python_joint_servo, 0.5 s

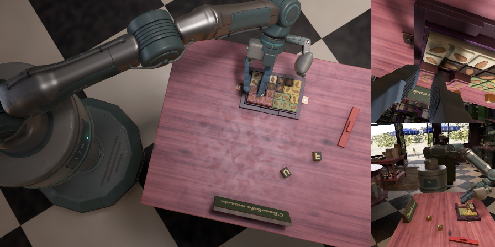R joints -40 80 38 143 -95 -46, 625 301 51, 5 -75 -66, 100 7 -1, 23. Torso joints 249. Base. Camera 513 -49 1272, -5 16 -99, 96 28 -1
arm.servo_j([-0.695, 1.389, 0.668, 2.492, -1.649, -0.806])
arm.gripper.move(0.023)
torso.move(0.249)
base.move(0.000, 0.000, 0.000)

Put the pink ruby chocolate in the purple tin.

arm.servo_j([-0.695, 1.405, 0.656, 2.492, -1.648, -0.804])
arm.gripper.move(0.019)
